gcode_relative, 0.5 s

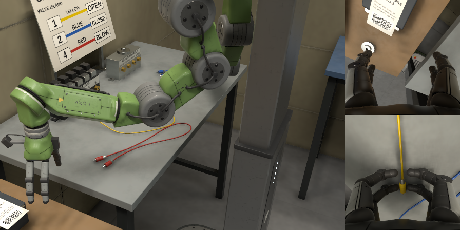R 280 -483 -3, 0 0 -100, 97 -25 0, 16, tips 18 -16 130, 18 16 130, -18 16 130, -18 -16 131. L 350 465 106, 0 0 -100, 45 -89 0, 126, tips 18 74 147, 18 -74 147, -18 -74 147, -18 74 147. Base. Camera -302 1094 836, 35 -78 -52, -90 -43 3

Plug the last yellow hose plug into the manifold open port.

T1 G91 G1 X-0.1 Y0.3 Z-0.2 A0.0 B0.0 C0.0 S1.5
T1 M100 (thumb) 0.0 6.3 -0.3
T1 M100 (index) 0.0 -7.1 -0.3
T1 M100 (middle) 0.0 1.1 -0.2
T1 M100 (ring) 0.0 -0.5 0.2
